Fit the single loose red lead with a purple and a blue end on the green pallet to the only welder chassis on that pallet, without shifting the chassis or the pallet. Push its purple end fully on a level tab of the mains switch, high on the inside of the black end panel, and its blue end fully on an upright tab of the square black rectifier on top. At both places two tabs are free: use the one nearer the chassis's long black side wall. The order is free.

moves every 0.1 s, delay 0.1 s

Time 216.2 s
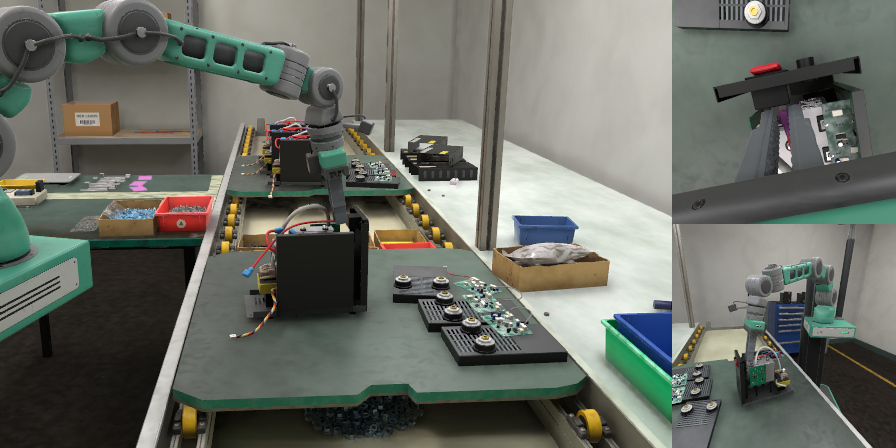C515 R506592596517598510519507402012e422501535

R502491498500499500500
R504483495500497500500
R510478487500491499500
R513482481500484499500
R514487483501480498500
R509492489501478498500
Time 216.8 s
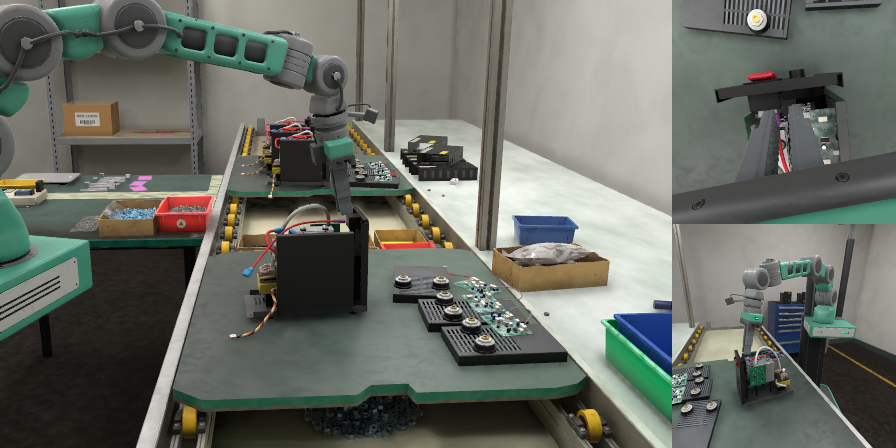C515 R509585592517598512529507405012e423499532

R504498496501479498500
R502500498500479499500
R501501499500479499500
R501501499500478498540
R501501499501478498540
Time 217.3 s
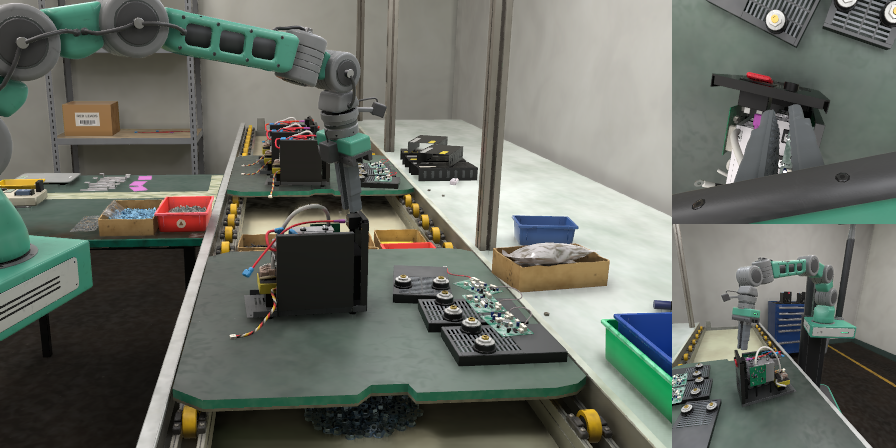C515 R512583589514597518560506421012e425498528

R500501498501479498540
R501501498501479499540
R501501498501479498540
R501501499501479498540
R500502499501478498540
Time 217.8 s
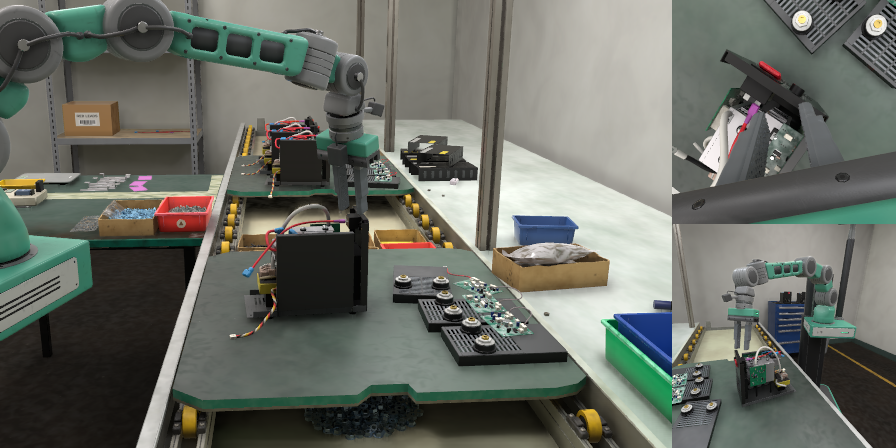C515 R512584588510597523584504446035e428500526

R500501499500478499500
R500501498500479499500
R501501498501479498500
R501502498501479498500
R499510502501481499500
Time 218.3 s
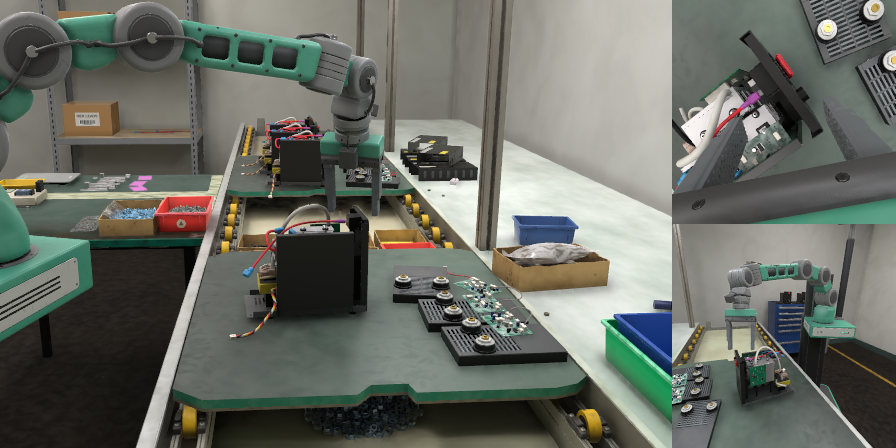C515 R513584587504596526598502479075e432503524

R498518507500484499500
R497524509500490499500
R497521510
R498514507
Re501510501
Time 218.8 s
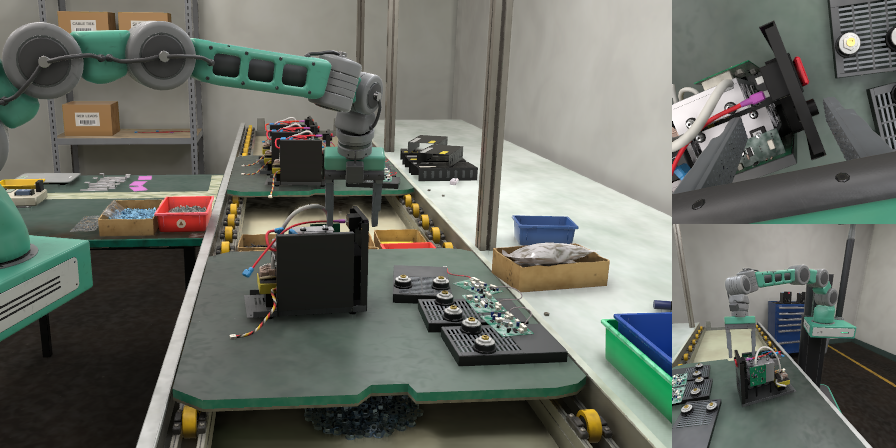C515 R512592590499596527600500501075e436510526

hold
hold
hold
R500500501
R500500503500500500496
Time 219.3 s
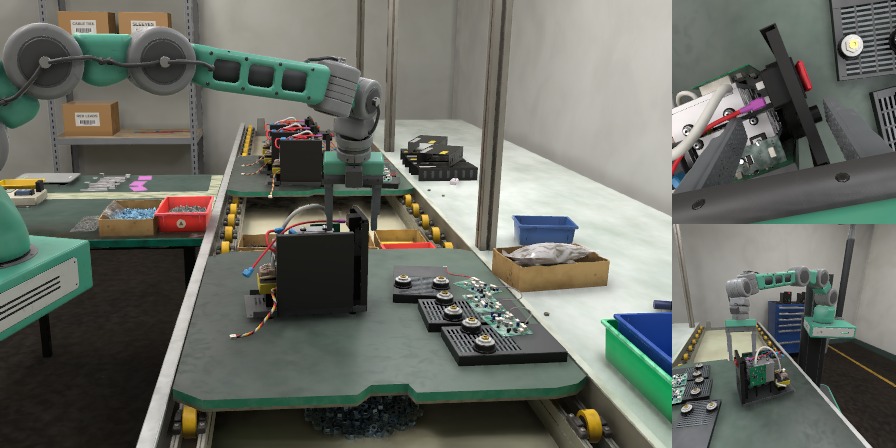C515 R512594591500596527600500501075e436511526

hold
R500501503
hold
R500500501500500500497
hold
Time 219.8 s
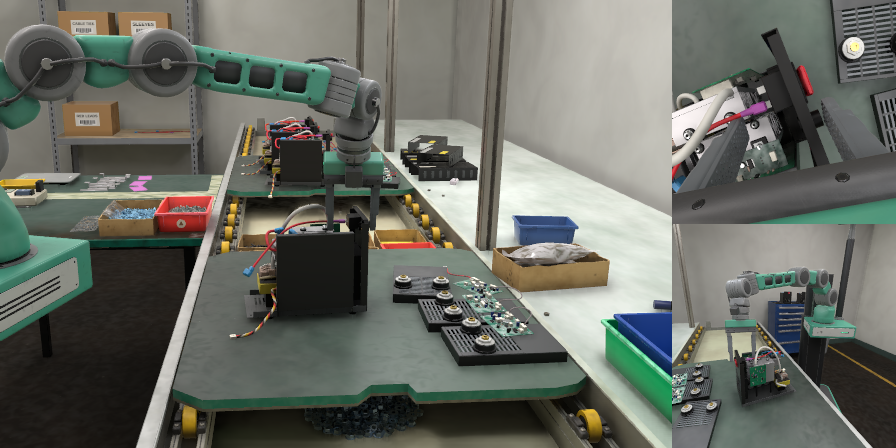C515 R511594592500596527600500501070e436512527

R501500500500500500495
hold
hold
R500500501
R500500501500501500490
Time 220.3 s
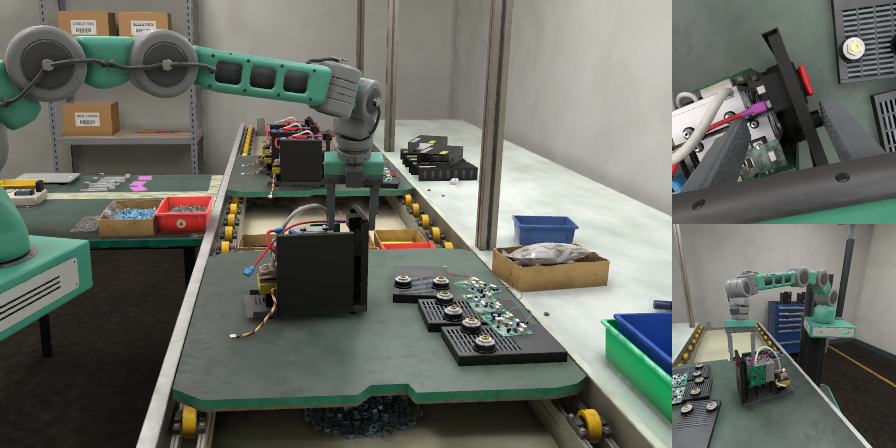C515 R512594592499596527600500502068e436512527

hold
R499500501500501500497
hold
R499500500501502501495
hold
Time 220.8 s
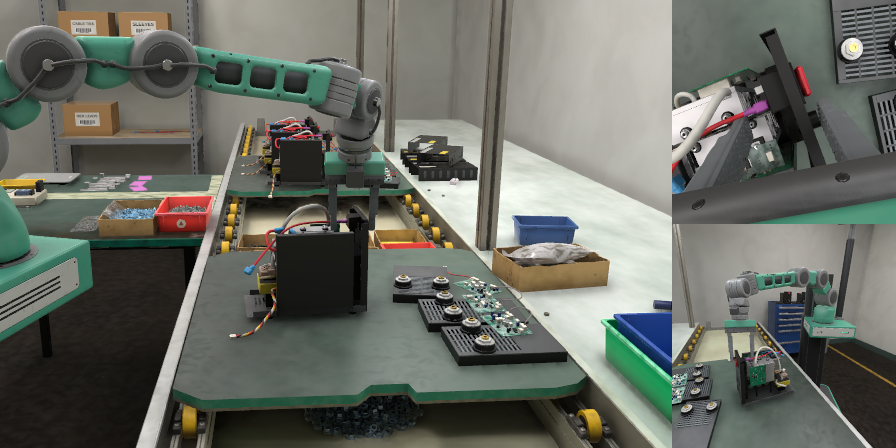C515 R512594592500596527600500503064e436513527

R500500500
R501500500
hold
R501500500500501500505
R501500501500501500510
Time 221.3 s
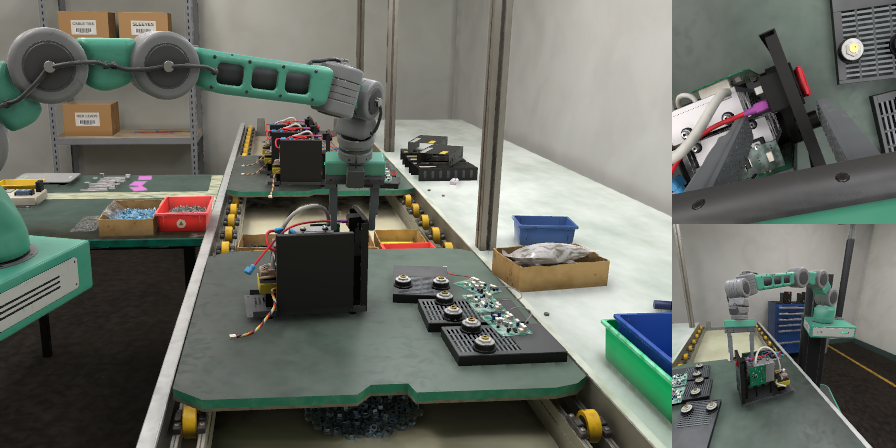C515 R512594592499596528600500502064e437513527

R501500501500501500508
hold
hold
R500500500
hold
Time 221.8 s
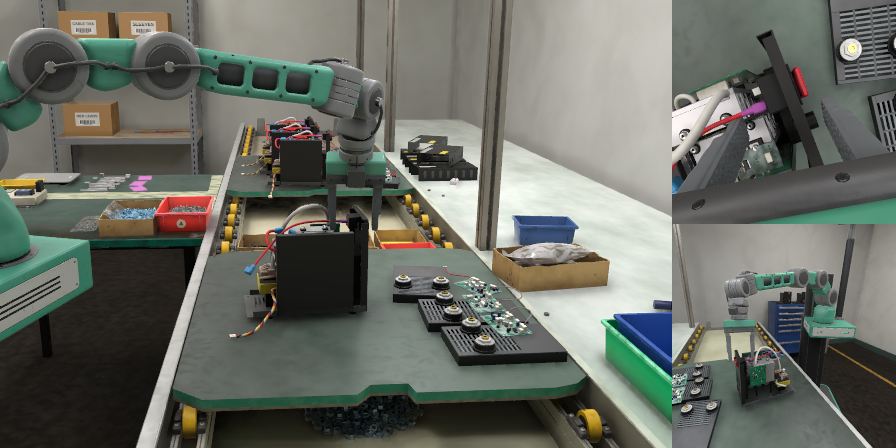C515 R513594592499596528600500502072e437513527

hold
hold
hold
hold
hold
R500500500
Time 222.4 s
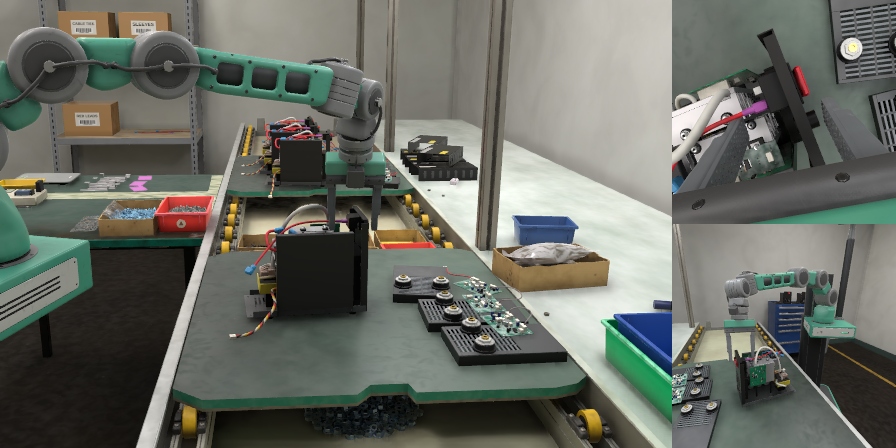C515 R512594592499596528600500501072e437513527

hold
hold
R500492495
R499484490
R497472482501501501500
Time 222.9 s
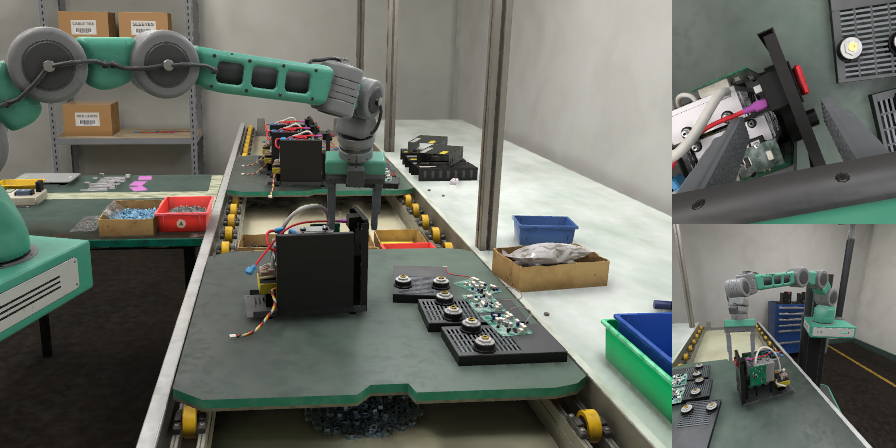C515 R512592591499596528600500501072e437512526

R492468476502501503500
R482476471506502508500
R471489469510503512460
R464499468513505516460
R462501469514505517460
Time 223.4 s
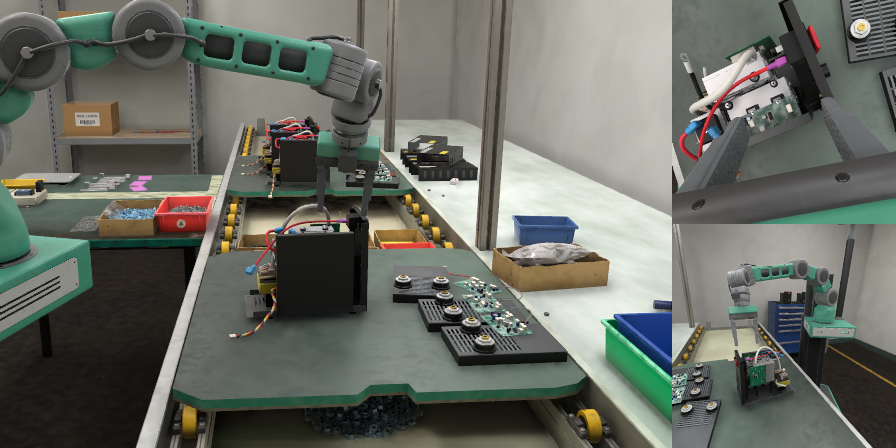C515 R505582579491593537599510498072e435502518

R461505471514505517460
R461509473514504517465
R461513475514504517500
R462516477514504516500
R461521479514505516500
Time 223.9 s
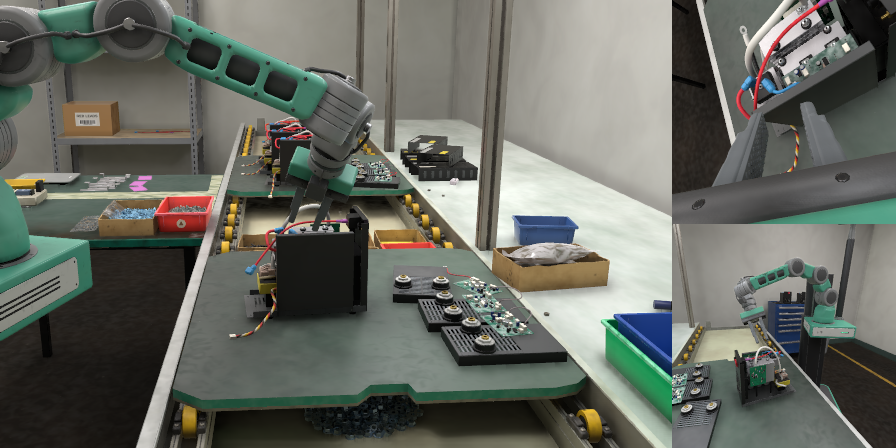C515 R487586566473577557593536496032e435499504

R461523482514505516500
R464526487514504516500
R469527494513503514500
R478525504509503511500
R485521510506502507500
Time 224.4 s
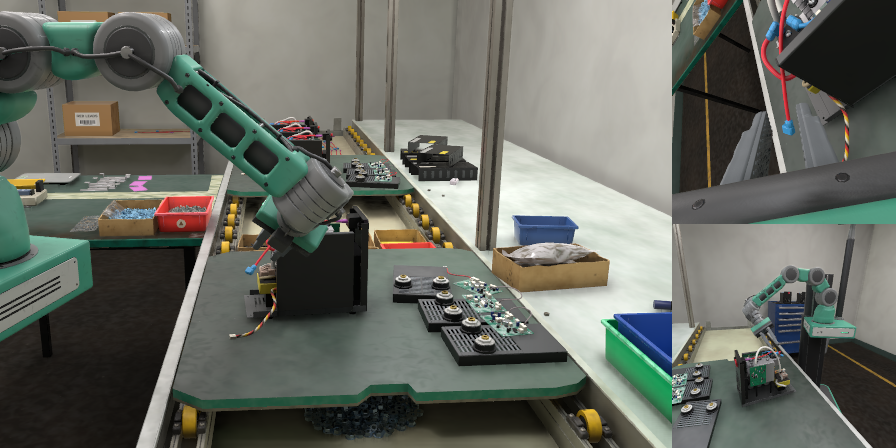C515 R471597560462555574582557500026e438507494

R493513509503501504500
R498506504
hold
hold
hold
hold
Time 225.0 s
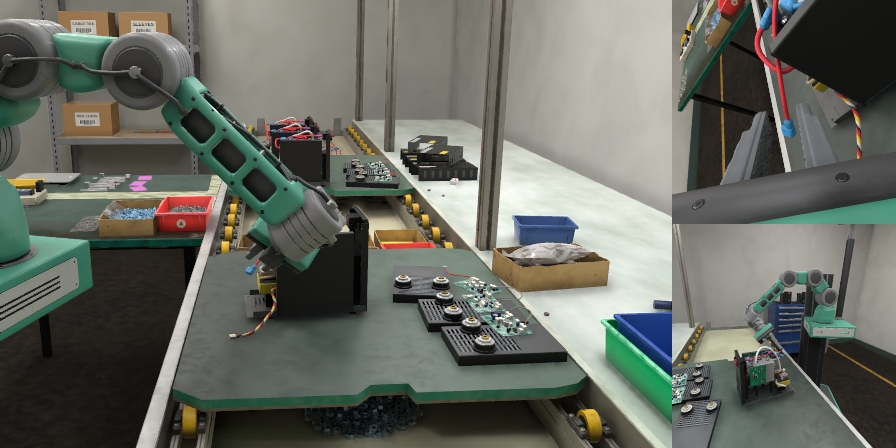C515 R469602562460550577579562501026e440513494

R501500500
hold
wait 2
R498503503500500499500
R497506506
R495507508500500499500
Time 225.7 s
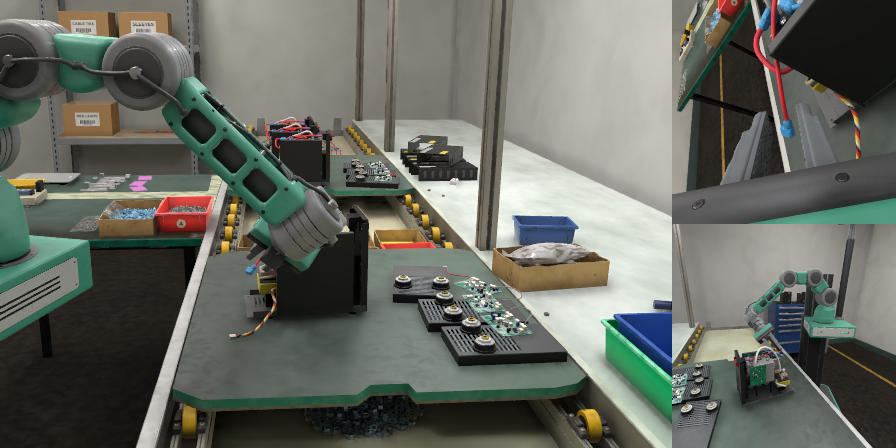C515 R469602563460550577579561501026e441513494

R496505508
R497503505
hold
hold
hold
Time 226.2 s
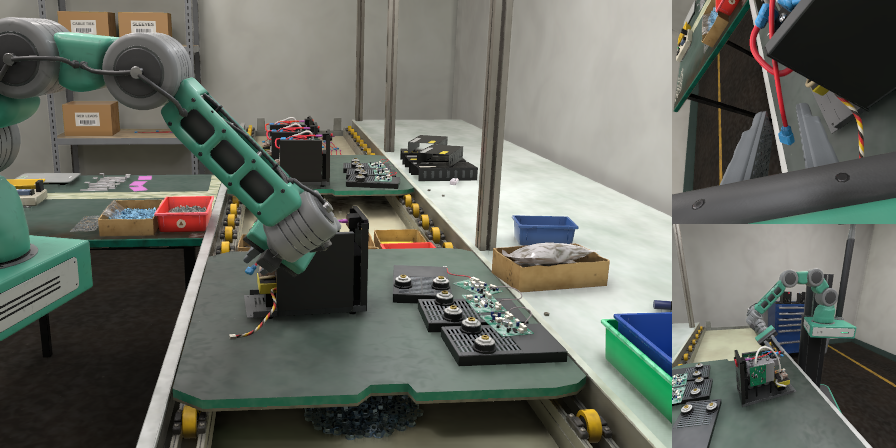C515 R467604566461550577580561501026e440513496

R500500500500500500474
hold
hold
hold
hold
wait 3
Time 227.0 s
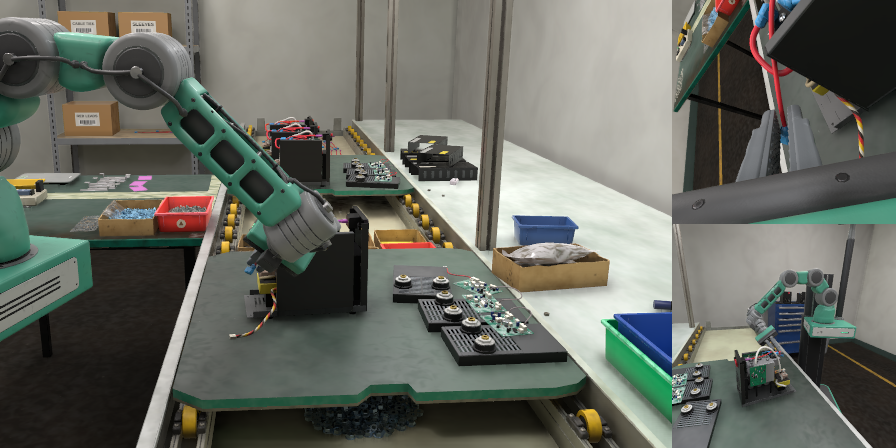C515 R467604566461550577580561501010e440513496

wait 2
R501494501501498497500
R501487501502496493500
R502478502503493489500
R502472502503490487500
R503469503504488484500
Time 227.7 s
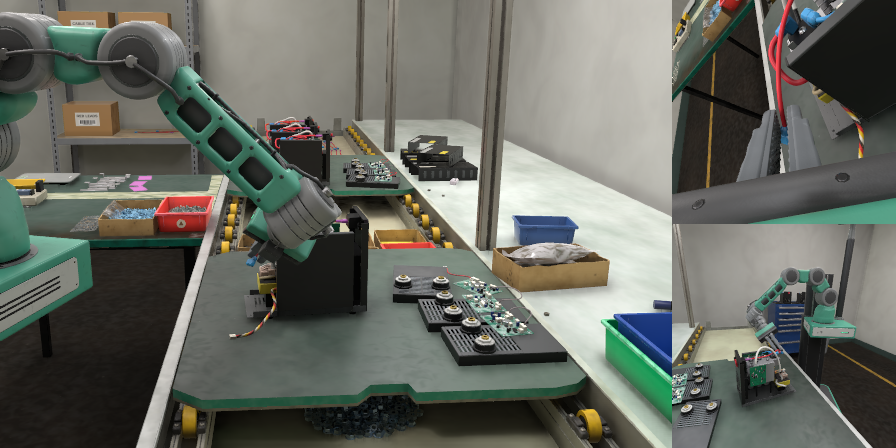C515 R468599566461552576585552507010e438510496

R503471503504487483500
R501478504504488483500
R501484505504488483500
R500489506504488483500
R499491506504487483500
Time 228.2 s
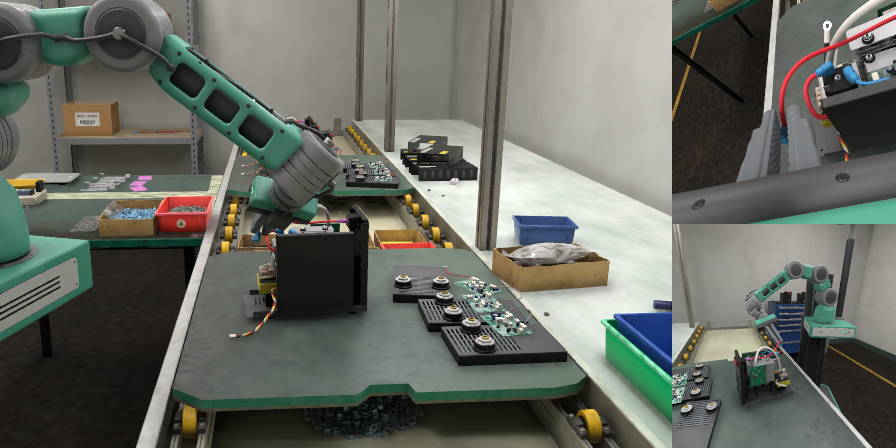C515 R468588568462558571592526528010e434501499

R500491506504487483500
R500491506504487483500
R500491506504488483500
R500491506504488483500
R500491506504488483500
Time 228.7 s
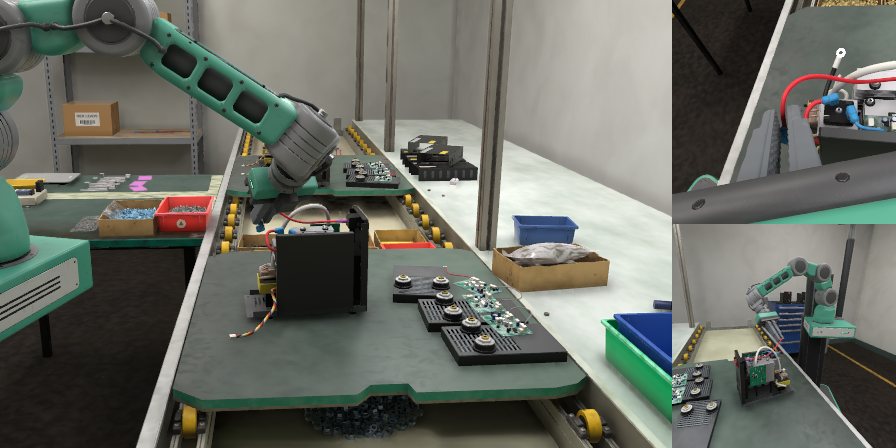C515 R468584571464564568588498548010e429497501

R500491507504487482500
R500493506505487482500
R501494505505488483500
R501498505504488483500
R502500505504488483500
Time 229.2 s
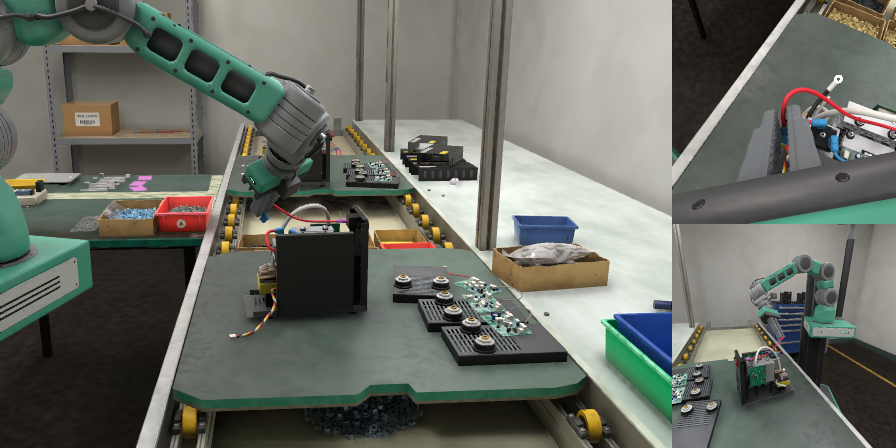C515 R469580573470569566572471563010e423493503

R501502504504487482500
R502503503504488483500
R502503503504488483500
R502503504504488483500
R502503504504487482500
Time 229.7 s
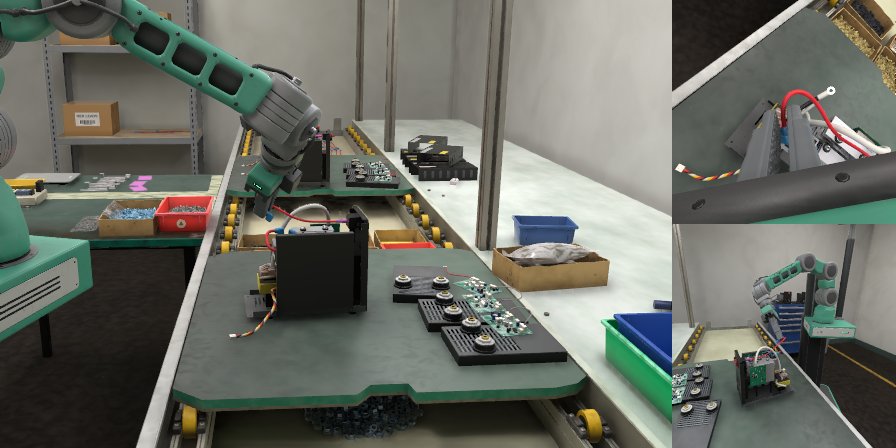C515 R469581575477572565546450573010e418491504

R502503504504488482500
R502503504504488483500
R502503504504488483500
R502505503504488483500
R502506503504489485500
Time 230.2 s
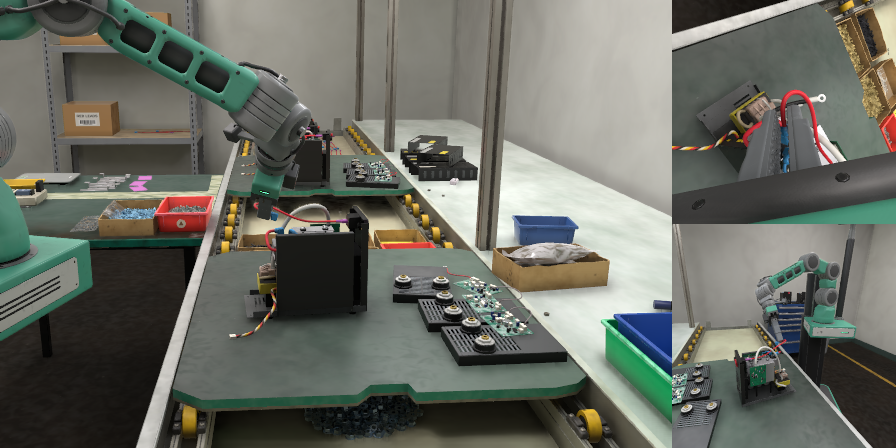C515 R470583577484574566514436575010e413490504

R502511503503491488500
R503515503502494491500
R502513502501497495500
hold
hold
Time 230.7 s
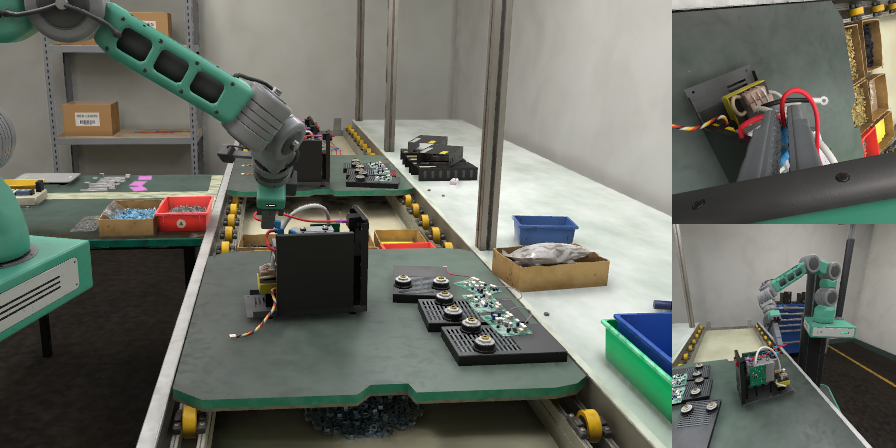C515 R471588578488573567495432573010e412492505

R500500500
hold
R501502500500500499500
R502505501500499498500
R503507501
R502506501500499498500
